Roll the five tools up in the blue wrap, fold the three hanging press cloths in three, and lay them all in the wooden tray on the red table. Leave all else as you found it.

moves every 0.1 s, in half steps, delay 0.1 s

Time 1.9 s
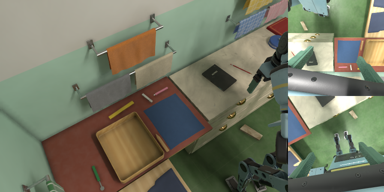C556 R673663422499600500595500532110e740646418 L611664368500600500406501467110e607647301

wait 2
B501503500
B502506500
B502509500
B503512500
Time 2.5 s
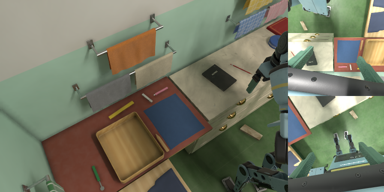C556 R672663422499600500595501532110e739646418 L609664368500600500406500467110e605647301

B504515500
B505518500
B505520500
B506522500
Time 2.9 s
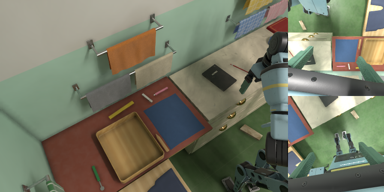C556 R664663422499600500595501532110e732646418 L602664367500600500406500467110e599647301

B507525500
B507527500
B508529500
B508531500
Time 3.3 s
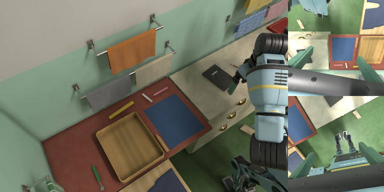C556 R652663421499600500595500532110e721646417 L590664366500600500406500467110e587647300

B509533499
B509534499
B509535500
B510537500
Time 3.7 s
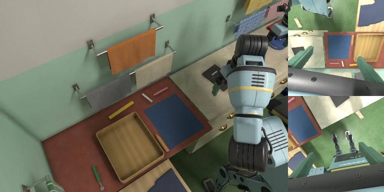C556 R637663420499600500595500532110e706646416 L575664365500600500406500467110e572647299

B510538500
B510538500
B510538500
B511539500
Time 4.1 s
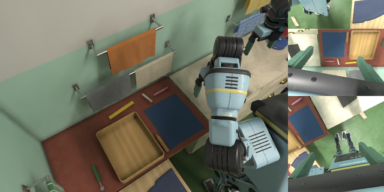C556 R617663418499600500595500532110e684646414 L555664364500600500406501467110e551647297

B511539500
B510538500
B510538500
B510537499
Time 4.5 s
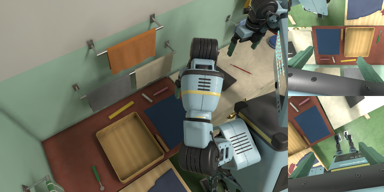C556 R602663417500600500595500532110e671646413 L539664363500600500406501467110e538647296

B510536499
B509535500
B509534500
B509533500
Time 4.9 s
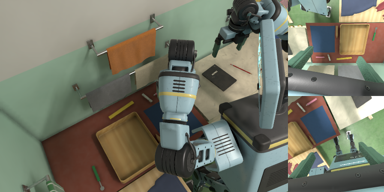C556 R584663416499600500595500532110e650646412 L521664361500600500406501467110e517647295

B508531500
B507528500
B507526500
B507524500
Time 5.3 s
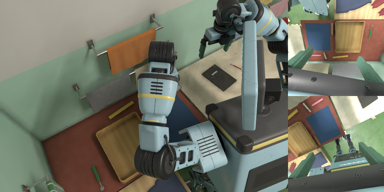C556 R570663415500600500595500532110e637646410 L508664360500600500406501467110e504647294

B506522500
B505519500
B504517500
B504514500
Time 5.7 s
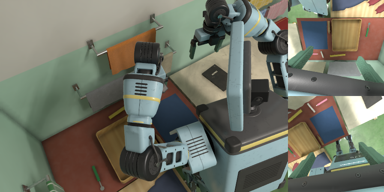C556 R561663414500600500595500532110e628646410 L499664360501600500406501467110e494647293

B503511500
B502508500
B501505500
hold
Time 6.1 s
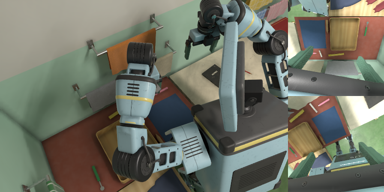C556 R557663414500600500595500532110e624646409 L495664359501600500406501467110e491647293

B500501507
B500500521
B500500538
B500500552
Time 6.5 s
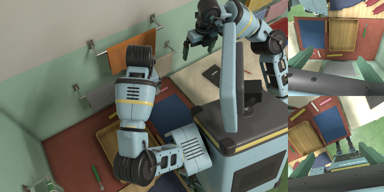C556 R552663411499600500593501538110e619646411 L494664353500600500408500462110e493647286

B500500561
B501500565
B501500563
B500500556
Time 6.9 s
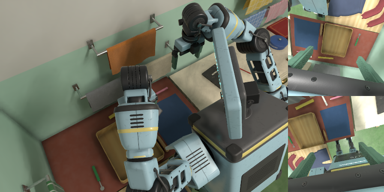C556 R540663401499600500585500553110e608646413 L492664334500600501416501446110e501647271

B500500545
B500500530
B500500513
hold
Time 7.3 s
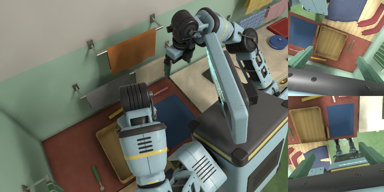C556 R532663394499600500578500563110e596646413 L492664321500600501423501437110e511647258

hold
hold
hold
hold
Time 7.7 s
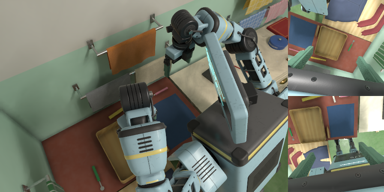C556 R532663394499600500578500563110e596646413 L492664322500600501423501437110e511647257

hold
R496504498498502500500
R492508495494504503500
R487512491490504505500
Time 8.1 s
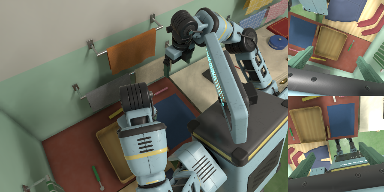C556 R531664394499600499578501562110e596646413 L492664322500600501423501437110e511647257

R485514487486506505500
R483516483484508505500
R478518480480510506500
R474520476476512506500e497510516
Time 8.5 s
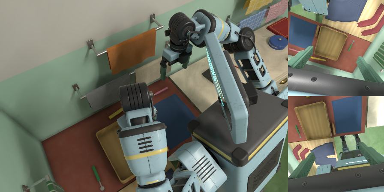C556 R527667390494599486582513556110e595649417 L492664322500600501423501437110e511647257

R472522472472516506500e500512520
R471520466468518505500e498518524
R471518464464520503500e494522529
R469516463460524501500e497524530
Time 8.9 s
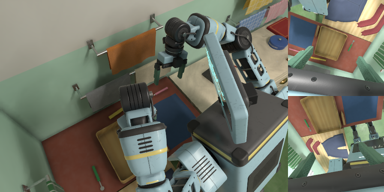C556 R521672384488594468587525543110e595652421 L492664321500600501423501437110e511647257

R468514459456526500500e497528532
R468510459453528496500e497530532
R468502459449532492500e497532534
R469498463445534489500e499536538
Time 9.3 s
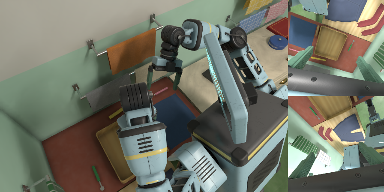C556 R514674375480579442593534513110e594657427 L492664322500600501423501437110e511647257

R467494467442536483500e499542538
R466490473438538479500e499540536
R464488481435538473500
R463486491433538470500
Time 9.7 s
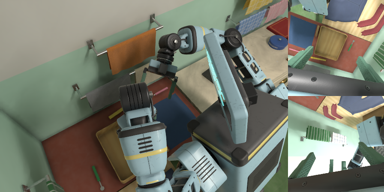C556 R505672367467546417594512469110e593668437 L492664322500600501423501437110e511647258

R462486501431540464500
R459490514430540460500
R456496524428538456500
R455504536426538452500
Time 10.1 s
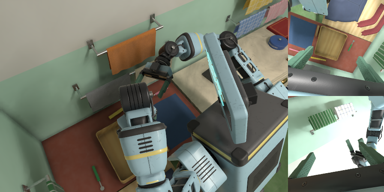C556 R496670370450511414577462449110e594679444 L492664322500600501423501437110e511647257

R456516546427538448500
R458528554427538446500
R461542560427538446500
R465558565427536446500
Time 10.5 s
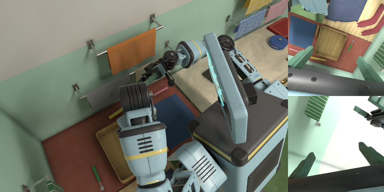C556 R487676381427492432538413469110e596691450 L492664322500600501423501437110e511647257

R472574567427536444500
R478588566431536444500
R487600561433536444500
R499608558435536443500e519548514
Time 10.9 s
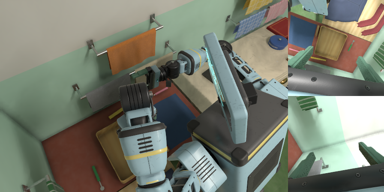C556 R483692394410495456499401512110e599701454 L492664322500600501423501437110e511647257

R510616551439536445500e519542512
R520620544443536447500e519544510
R529624536447534448500e519544508
R541620531452534450500e519540506
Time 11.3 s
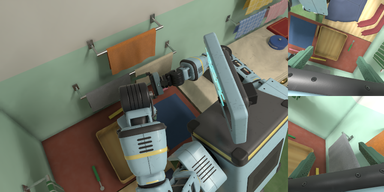C556 R486719405404519479472425559110e603712457 L492664322500600501423501437110e511647257

R550620522455534450500e518540504
R556612515462532453500e518536502
R561602509466532457500
R565596504470530458500
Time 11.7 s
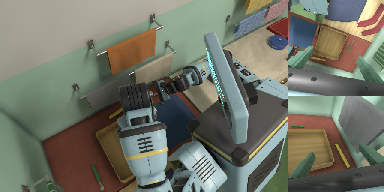C556 R499747410414551493471464589110e608723458 L492664322500600501423501437110e511647257

R564586502474526460500
R562576501477524464500
R562568497481522468500
R558556497485520469500
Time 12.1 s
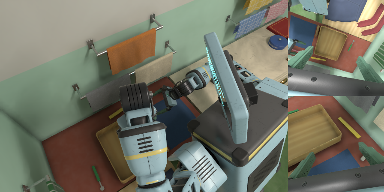C556 R513765410430572496483488598110e612729458 L492664322500600501423501437110e511647257

R552546496488518473500
R546538494490514479500
R538532495494510482500e508518499
R530522497495508486500
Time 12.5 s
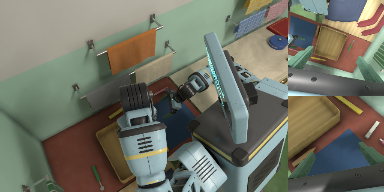C556 R523773409442581498492498600110e614731458 L492664322500600501423501437110e511647257

R520514498497506490500
R510508499499504494500
R504504500
hold
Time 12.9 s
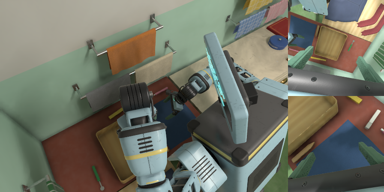C556 R527776408447585498496500600110e615733458 L492664321500600501423501437110e511647257

R500500500
hold
R498500500 L498504502500500500496
R494504505 L494516519
R487508509498498502500 L487534537500502500493e477502518
